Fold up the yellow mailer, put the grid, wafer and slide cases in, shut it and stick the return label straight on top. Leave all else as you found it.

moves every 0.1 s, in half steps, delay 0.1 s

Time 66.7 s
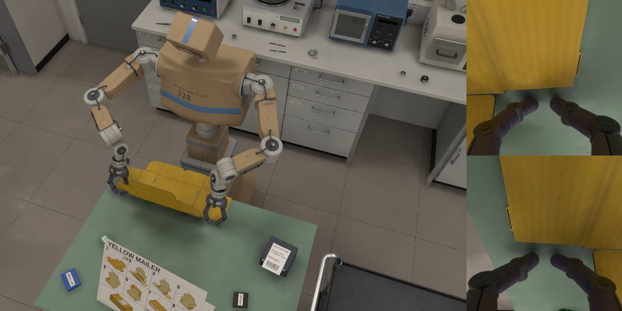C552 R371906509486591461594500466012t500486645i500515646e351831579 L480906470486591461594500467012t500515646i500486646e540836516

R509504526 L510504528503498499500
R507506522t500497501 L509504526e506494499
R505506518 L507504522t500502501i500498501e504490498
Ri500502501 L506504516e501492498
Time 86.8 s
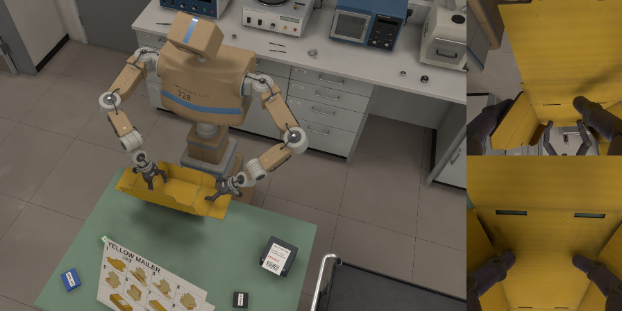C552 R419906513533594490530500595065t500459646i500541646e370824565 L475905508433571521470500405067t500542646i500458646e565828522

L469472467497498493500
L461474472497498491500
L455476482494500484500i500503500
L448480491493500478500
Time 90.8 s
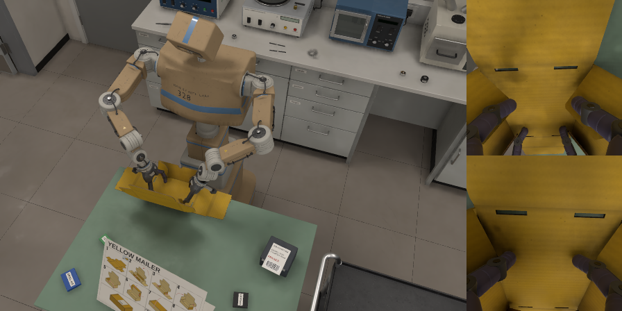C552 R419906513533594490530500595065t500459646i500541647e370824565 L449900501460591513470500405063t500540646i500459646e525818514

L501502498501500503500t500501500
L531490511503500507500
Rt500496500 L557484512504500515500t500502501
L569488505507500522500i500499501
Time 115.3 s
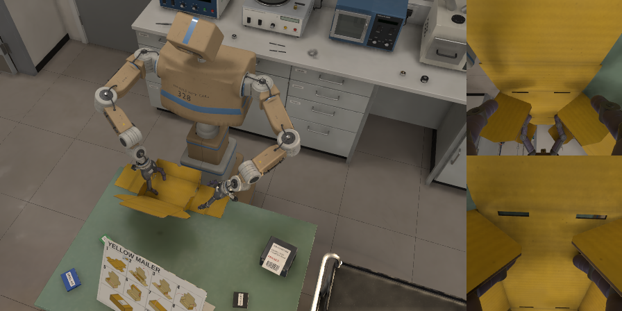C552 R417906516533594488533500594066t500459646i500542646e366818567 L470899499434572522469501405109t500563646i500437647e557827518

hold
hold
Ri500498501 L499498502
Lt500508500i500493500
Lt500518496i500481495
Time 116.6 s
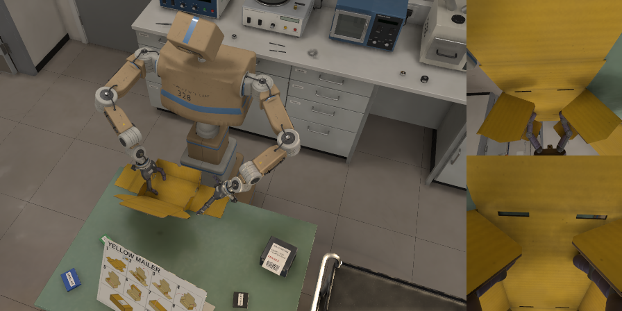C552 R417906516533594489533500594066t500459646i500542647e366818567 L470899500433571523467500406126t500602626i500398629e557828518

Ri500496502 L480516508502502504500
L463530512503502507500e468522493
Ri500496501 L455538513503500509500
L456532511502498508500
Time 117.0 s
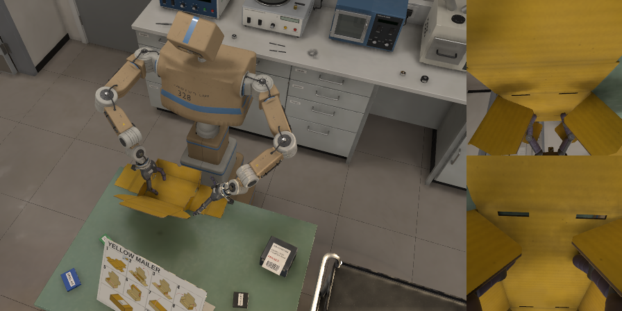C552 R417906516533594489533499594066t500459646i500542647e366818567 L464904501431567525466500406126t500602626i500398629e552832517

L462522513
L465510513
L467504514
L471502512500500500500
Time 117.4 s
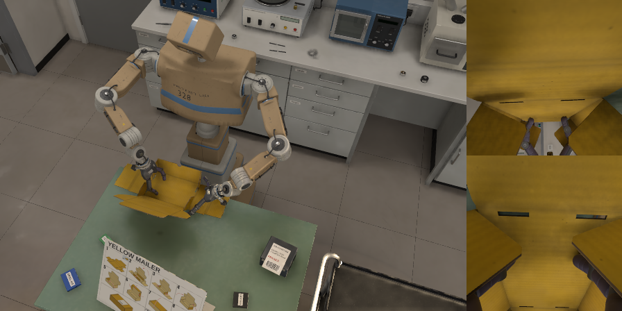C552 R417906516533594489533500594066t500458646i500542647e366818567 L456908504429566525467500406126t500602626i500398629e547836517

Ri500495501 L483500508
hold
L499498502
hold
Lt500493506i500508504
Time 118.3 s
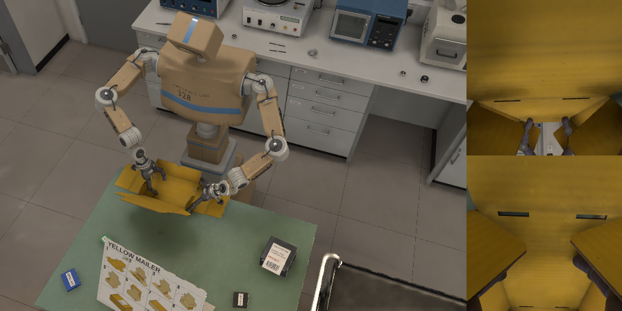C552 R417906516533594489533500594066t500458646i500541647e366818567 L454908504429566525467500406126t500593634i500407634e546836517

Ri500495500 L496494502t500485507i500527512
Lt500477510i500540514
L496494502
Lt500480509i500534509
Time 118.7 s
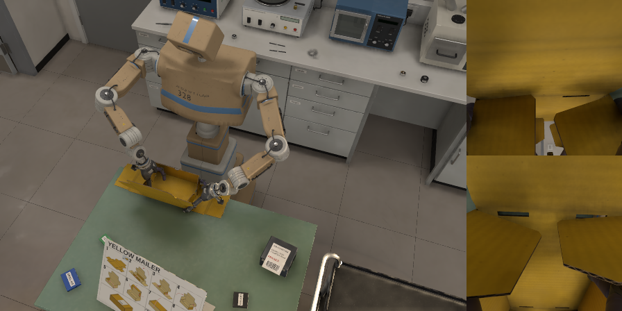C552 R417906516533594488533500594066t500458646i500541646e366818567 L455907505429566525466500406126t500580640i500422642e546836517

Ri500495501 L496498499t500470511i500544509
hold
L496496502t500469510i500546509
Rt500501500i500497501 L498496503
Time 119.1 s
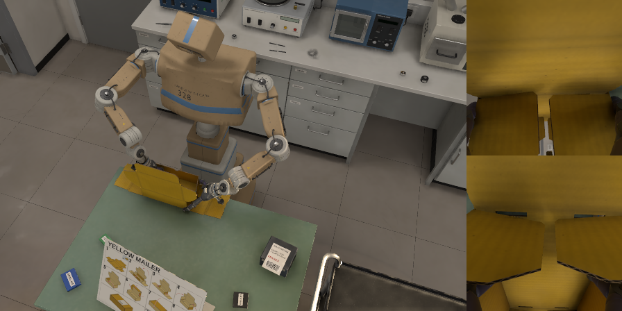C552 R417906517533594488533500594066t500457646i500540646e366818567 L455907504429566524467500406126t500579642i500422642e547836517

L499496502i500547509
Ri500497502
Rt500502500 L498496503
Ri500498502 L498496503
hold
Rt500503499
Ri500499502 L498496503
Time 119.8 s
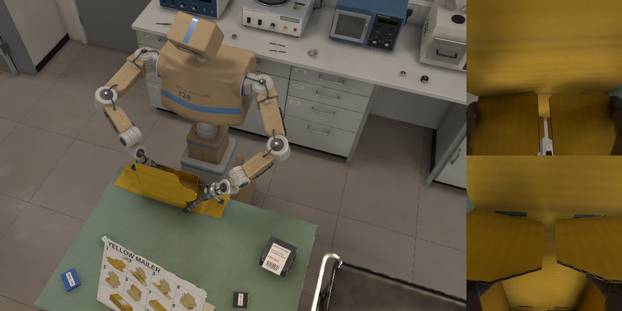C552 R417906517533594488533500594066t500457647i500540646e366818567 L455907504429566524467499405126t500580643i500421643e547836517

Lt500470508i500549508
hold
Ri500501502
R497508501t500498500i500502502
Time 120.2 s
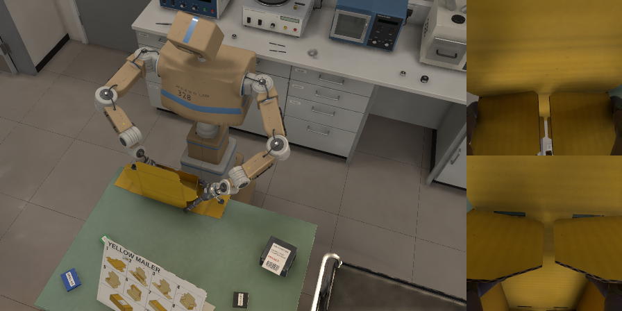C552 R417906517533594488533500594061t500461646i500538646e366818567 L455906504429566524467499406126t500580643i500422643e547836517

R497488501t500497500
R499464502500502500500i500504502
R501436506496510495500i500504500 Lt500473508i500544508
R502416511493520488500t500497500i500501499 Lt500477508i500537509
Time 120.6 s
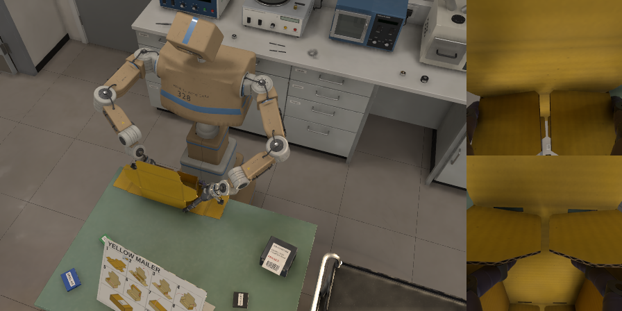C552 R417900516533593487536500593065t500459646i500541648e364815568 L454906504429566525467500405126t500580643i500423644e547835517

R504410512491526484500 Lt500480507i500533508
R505412511492528483500t500499500i500500499 Lt500482506i500529508
R504424505491530484500t500501500 Lt500472508i500543508
R504438501488532485500 Lt500470509i500547508
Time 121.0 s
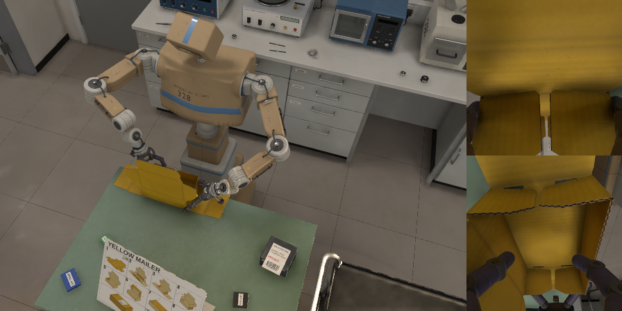C552 R418883518539588474554501584067t500457646i500541647e354810575 L455906504429566525467500406126t500580643i500423644e547835517

R505448496488532485500 Li500548508
R506452494488530485500 Lt500470508
R506452492487530487500
R506454492486530486500
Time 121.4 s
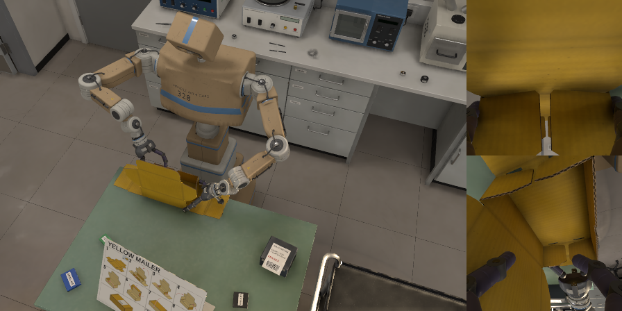C552 R419872515540581457572502570066t500458646i500541647e350809580 L455906504429566525467500406126t500580643i500423644e547835517

R503460488488526485500e491494511
R498466477490522486500
R490480462
R483492450497504498500
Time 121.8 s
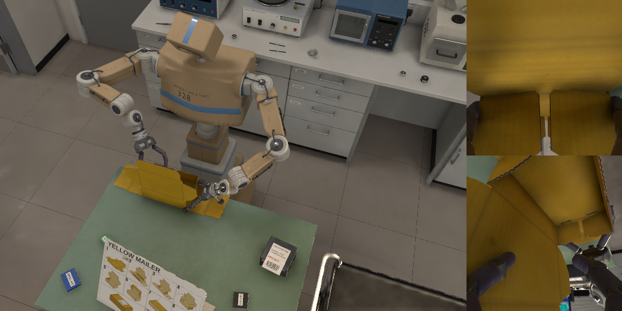C552 R419866511539575446581500559066t500458646i500541647e348808581 L455906504429566525467500406126t500580643i500423644e547835517

R482504444
R481510446
R482518447
R481524449
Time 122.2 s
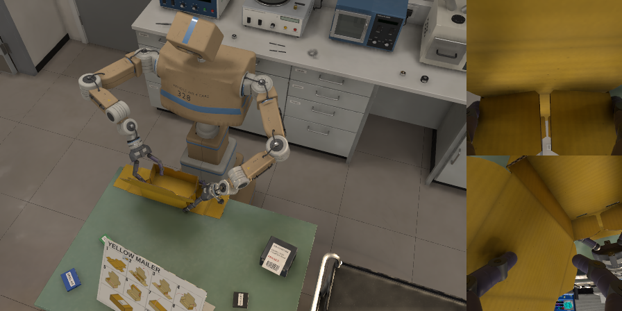C552 R414868498539574446581500558063t500461646i500541647e351810578 L455906504429566525467501405126t500581642i500423644e547835517

R484532456t500496501
R486534464 Lt500472508i500544507
R488532471t500495501 Lt500476508i500539508
R492522483t500495500 Lt500478508i500535508
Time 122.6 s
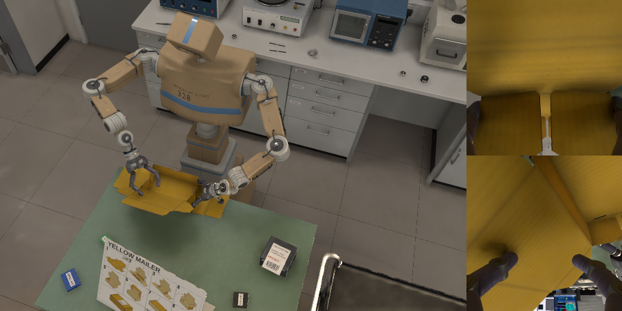C552 R411875490539574446581500558064t500460646i500541647e355815574 L455906504429566525468501405126t500581642i500424644e547835517

R504490512t500495500 Lt500480507i500532508
R511460541t500495500 Lt500481507i500530508
R518446563 Lt500481507i500528507
R519452576e472470527 Li500529507
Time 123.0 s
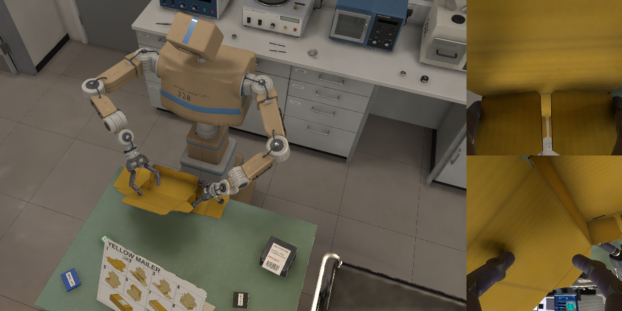C552 R413870495538574445582501558068t500456646i500541647e352812577 L455906504429566525467500406126t500582642i500424645e547835517

R506468588t500499500e463478538 Lt500477508i500533507
R490484597t500502500e456486548 Lt500476508i500535507
R480494605t500503500 Lt500475508i500536507
R475500601502500497500 Lt500476508
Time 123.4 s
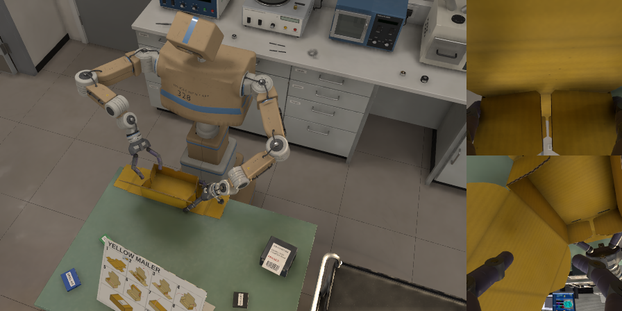C552 R412866514538574445582501558067t500457646i500541647e343809587 L455906504429566525467500406126t500582642i500424645e547835517

R467510581504510486500
R460522563508518477500
R459526550510522471500
R463526545510520468500
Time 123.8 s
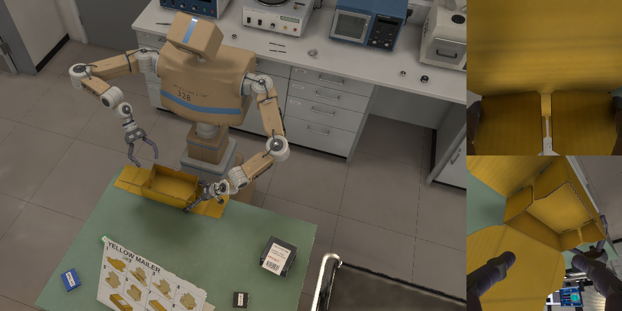C552 R405870528542571443587487548066t500458646i500541647e333815602 L455906504429566525467500406126t500582642i500424645e547835517

R467528543510520468500
R470526538510520468500
R474526535510520468500
R476526532510520468500
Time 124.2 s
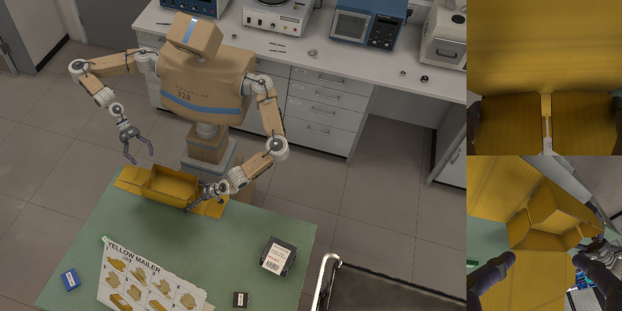C552 R399875534548565441587467535066t500458646i500541647e329821615 L454906504429566525467500406126t500582642i500424645e547835517

R478526533512520467500
R478528533512518467500
R477528535511518469500
R473528537511518469500
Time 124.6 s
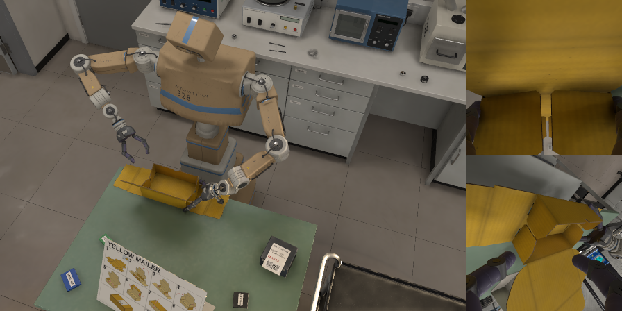C552 R394882542555557439580443518066t500458646i500541647e327825631 L454906504429566525467500406126t500582642i500424645e547835517

R469528539512516467500
R468530541512516467500
R464536543513516466500
R459540543515514467500
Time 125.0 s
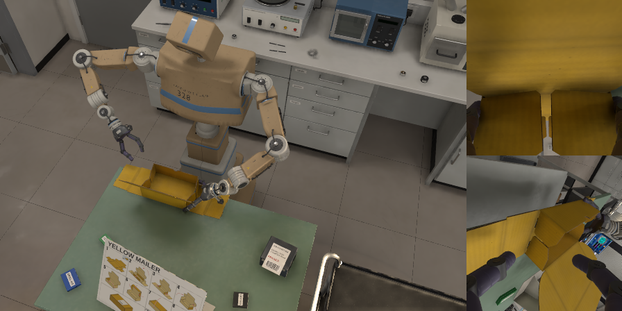C552 R387888550560549437565424503066t500458646i500541647e328826641 L454906504429566525467500406126t500582642i500424645e547835517

R457544539515512467500
R458546534515512467500
R458552530515514467500
R459556521517512468500
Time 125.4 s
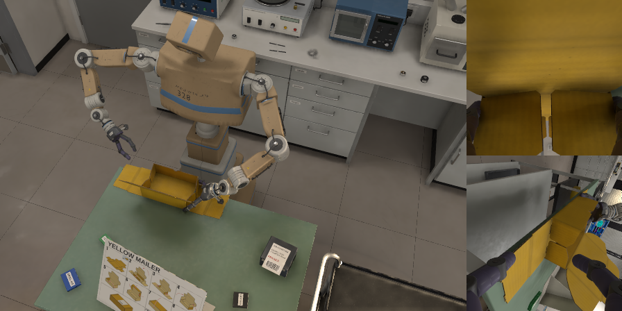C552 R377898557565541436545411489066t500458646i500541647e329828644 L454906504429566525467500406126t500582642i500424645e547835517

R461564515517512468500
R463568509518510466500
R466570504518510466500
R471564500516508470500e520572456
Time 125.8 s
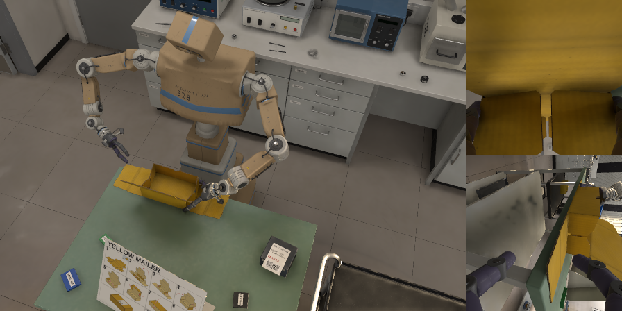C552 R369912559570532436521405475066t500458646i500541647e330839637 L454906504429566525467500406126t500582642i500424645e547835517

R484538499509506482500 Lt500475509i500535508
R496512499
R503498499
hold
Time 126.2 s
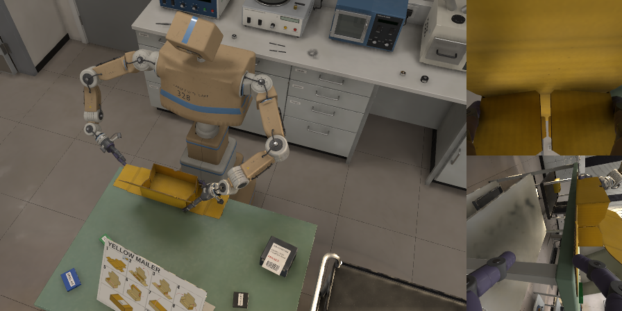C552 R367917559571529436512405471066t500458646i500541647e332845634 L454906504429566525467500406126t500581642i500423644e547835517

Lt500470508i500544507
Lt500469508i500546507
hold
R501496498 Li500547507
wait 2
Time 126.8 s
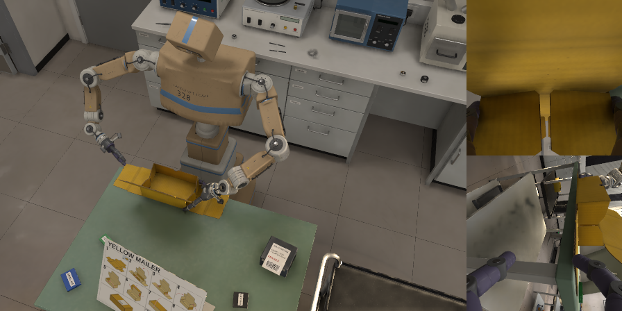C552 R367917559571529436513405471066t500458646i500541647e332845633 L454906504429566525467500406126t500580643i500423644e547835517

R503500499t500501500i500499500
R504516491497500498500t500504499i500494499
R508530481494502494500t500515498i500478496
R517532475493502493500t500505499i500492499
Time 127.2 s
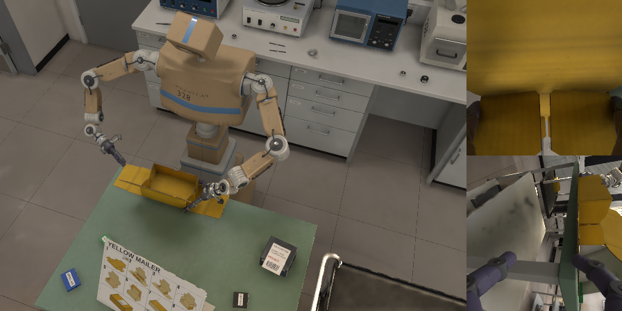C552 R367920557571528435511405472061t500460646i500538646e333847632 L454906504429566525467500406126t500580643i500423644e547835517

R524522475494502494500t500499501i500503501
R530508477
R529494481t500497501i500507501
R526476483502498504500
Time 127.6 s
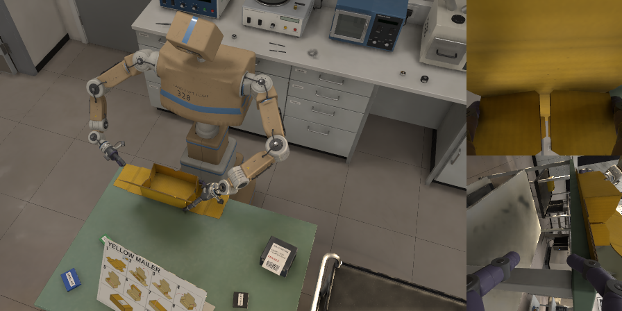C552 R372923551571523434507403475057t500463646i500536647e338856628 L454906504429566525467500406126t500580643i500423644e547835517

R519460489506496506500
R512444493508494510500
R507438497509492511500
R506434494510488517500i500501500
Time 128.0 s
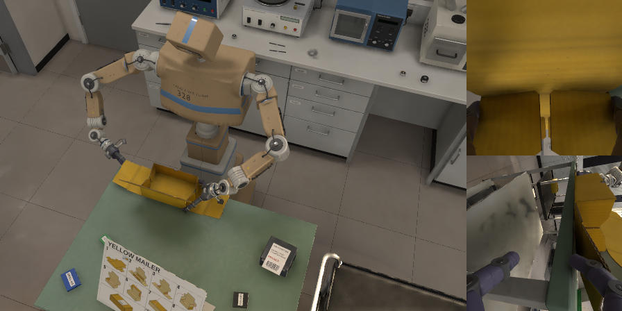C552 R375914549572530437514405471057t500463646i500536647e332844628 L454906504429566525467500406126t500580642i500423644e547835517

R512434489511486519500
R518436481510486524500
R521438476511486527500
R526442472510484528500
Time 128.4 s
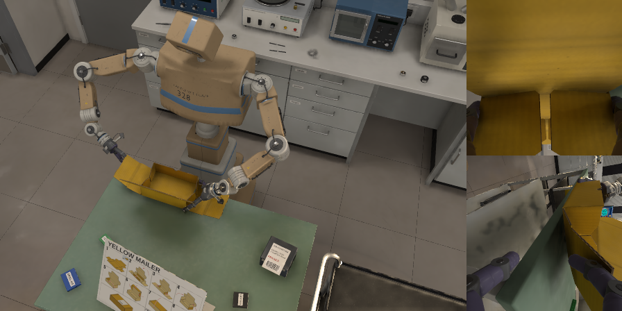C552 R378903546571546446531411466057t500463646i500536647e328831629 L454906504429566525467500406126t500580642i500423644e547835517

R530446467507482526500i500502500e497460457
R539462464498484513500
R545476462489486498500
R547486462485488487500
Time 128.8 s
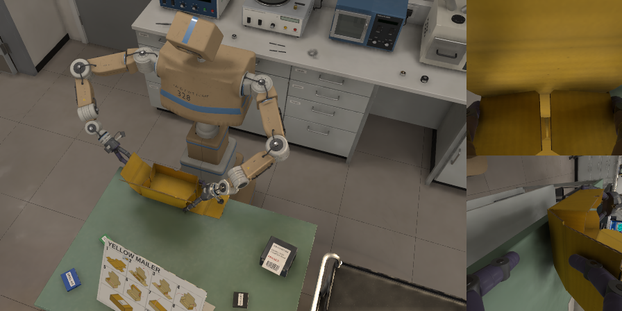C552 R385895539572552454543415470057t500463646i500537647e328827621 L455906504429566525467500406126t500580642i500423644e547835517

R547488462484488484500
R548490460484488484500
R550492461484488484500
R545494465485488487500
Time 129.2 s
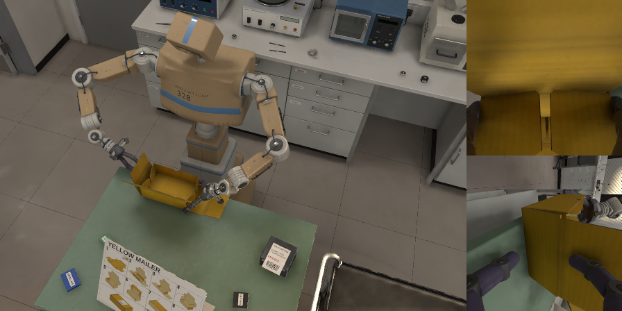C552 R393894532580540455536408482057t500463646i500537646e331832614 L455906504429566525467500406126t500580642i500423644e547835517

R541496467487488491500
R537496470487490494500
R535494470489490498500
R528494476496492514500
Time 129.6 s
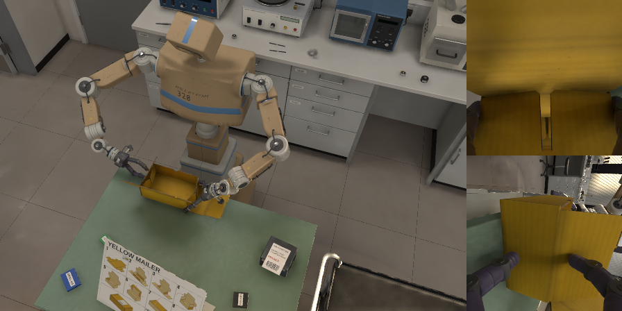C552 R401893524586530460531405495057t500463646i500536646e336838603 L455906504429566525467500406126t500581642i500424644e547835517

R521492480502494530500i500503501
R514494486508496539500e507440461
R512494489509498540500i500500501
R513494492508502542500t500501499i500499500
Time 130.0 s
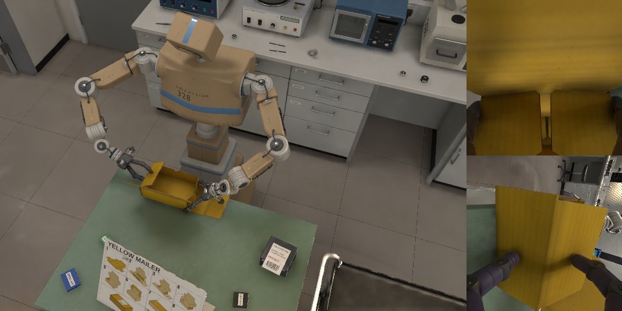C552 R404892520579550464551414494061t500462646i500540647e337828596 L455906504429566525467500406126t500581642i500424644e547835517

R514496497508504542500t500506499i500492499
R513498499509506540500t500507499i500490499
R513500499511506541500
R513504499512506539500t500507499i500492499
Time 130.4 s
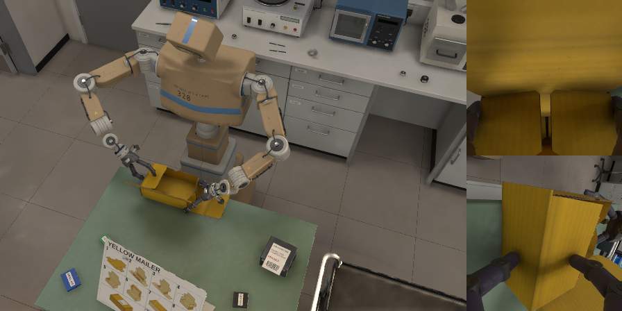C552 R406893519561571465572432487054t500464646i500535646e340819590 L455906504429566525467500406126t500581642i500424644e548835517

R514506500512506539500t500507499
R513508502512508539500t500507499i500495500
R513508502512508537500t500505500i500498501e560458444
R511506502509504526500t500504500i500499501e545474458
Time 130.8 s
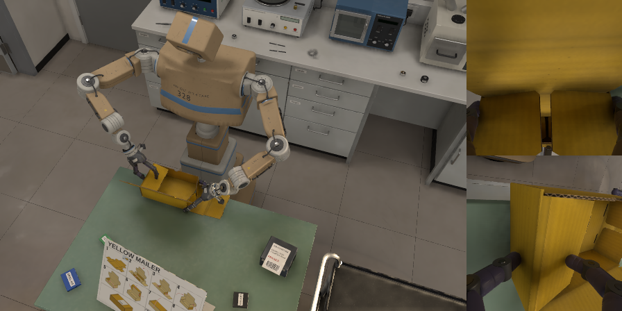C552 R408894519540587469586453478049t500466646i500532646e349811580 L455906504429566525467500406126t500581642i500423644e548836517

Rt500503500i500500501e523488480
Rt500503500i500501500
R499502504t500503500
R499502504501500503500t500506499i500497499 Lt500477508i500535508
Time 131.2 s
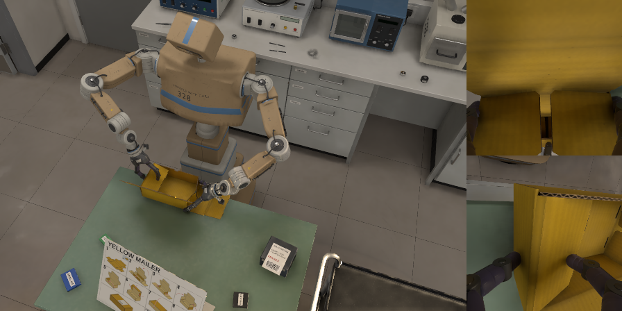C552 R408895519535589471588458477052t500465646i500534646e351809578 L455906504429566525467500406126t500581642i500423644e548836517

R502504508502502508500t500507499i500493499 Lt500493503i500512504
R501508513504504515500 Lt500501499i500499499
R502510511507504522500 Lt500503498i500497498
R500510507509504523500
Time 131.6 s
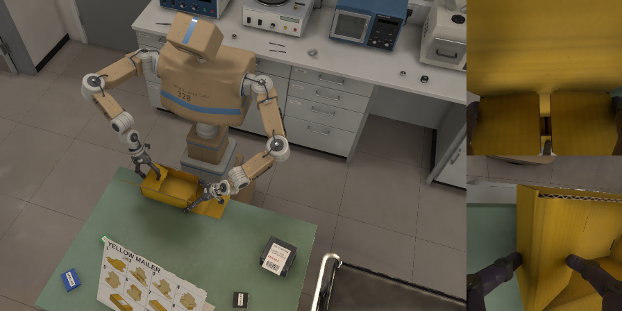C552 R408896520527592473591466475046t500469645i500532646e355807575 L455906504429566525466500406126t500583641i500420642e547836517

R497510505507504522500t500506500i500493500
R495510504507504519500
R495508504505504518500t500505500i500494500 Li500501501
R493506503504504515500t500506499i500494499
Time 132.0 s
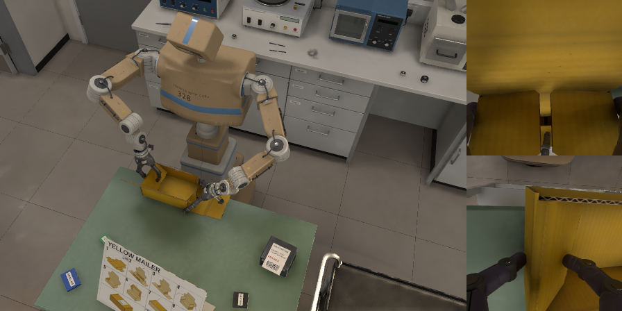C552 R408898520515596477593478471038t500473646i500528646e362805571 L455906504429566525467500406126t500585640i500419642e547836517

R492506504502502511500t500506499i500494499
R491506503502502508500i500494499 Li500502501
R489506505501502506500t500505499i500493499
R489504505t500506499i500491499 Lt500494503i500506503
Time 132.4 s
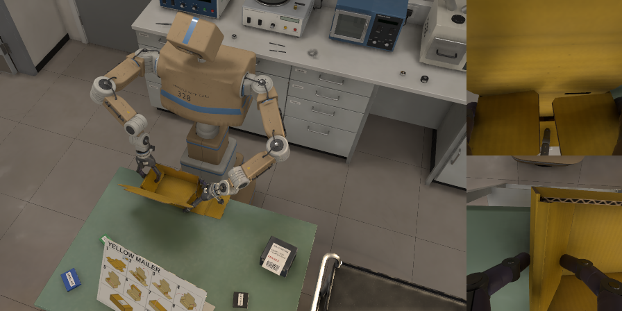C552 R407899521508597479594485470029t500477645i500524645e366805568 L455906504429566525467500406126t500586639i500418642e547836517

R491504506t500507499i500491499 Lt500488506i500515506
R491504506t500507499i500490498 Lt500482508i500526508
R491502506t500507498i500488497 Lt500483507i500526508
R492502504t500508498i500487497 Lt500485506i500523507
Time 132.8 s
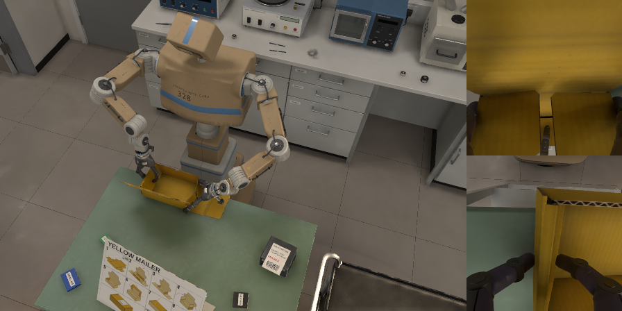C552 R405900521508597479594486469020t500483644i500519645e366805569 L455906504429566525467500406126t500581642i500423644e547836517

R493502503t500508498i500486496 Lt500489504i500515505
R495500504t500508498i500487496 Lt500493503i500510504
Rt500509497i500487495 Lt500495502i500506503
Rt500509497i500486495 Lt500497502i500504502
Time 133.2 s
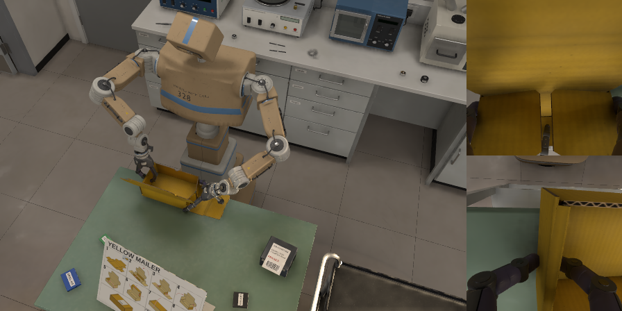C552 R404901521507597479594486469007t500489643i500513644e365806569 L455906504429566525467500406126t500582641i500422643e547836517

Rt500510497i500485494 Lt500498501i500503501
Rt500510497i500485494 Lt500499501i500502501
Rt500512496i500483493 Li500501501
Rt500513495i500481492 Lt500499501i500500501
Rt500514493i500479490
Rt500515493i500478489 Lt500499500i500501500
Rt500516492i500477488 Lt500499500
